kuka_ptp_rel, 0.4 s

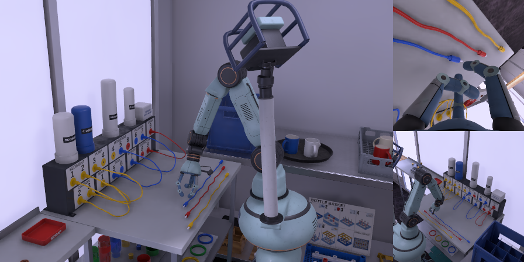R joints 3 15 138 55 36 -145, 301 100 52, -1 47 -88, -2 88 47, 28, tips 0 28 102, 16 10 147, -16 10 147. Torso joints 286. Base. Camera -283 1545 889, 33 -88 -33, -93 -36 2

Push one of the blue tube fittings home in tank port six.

PTP_REL {A1 0.04, A2 4.99, A3 1.03, A4 9.61, A5 -3.42, A6 -8.95}
GRIP(27.8)
